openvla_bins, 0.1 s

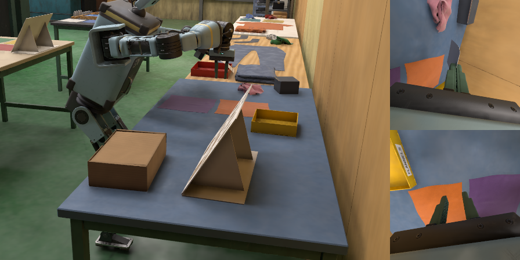R 118 -246 2070, -3 94 34, -99 -7 10, 30. L 125 -381 2404, 86 51 7, 50 -80 -34, 0. Base. Camera 662, 3 -94 -34

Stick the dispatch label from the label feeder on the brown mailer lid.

128 128 128 128 128 128 70 128 128 128 128 128 128 1 127 124 128
